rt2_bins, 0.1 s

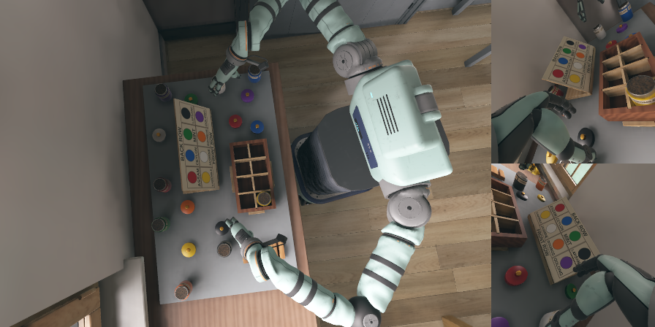R 496 -302 167, 0 0 -100, 94 34 0, 81, tips 13 -10 103, 18 89 104, 3 90 105. L 576 164 144, -1 0 -100, -55 83 0, 60, tips 12 -3 105, 18 -75 105, 4 -75 105. Base. Camera 541 98 1105, -4 -14 -99, -96 27 0

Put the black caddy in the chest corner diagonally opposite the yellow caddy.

0 128 128 128 128 128 128 0 128 128 128 128 128 128 128 128 128 142 139 125 128 128 128 64 128 128 128 128 128 128 128 128 128 128 128 128
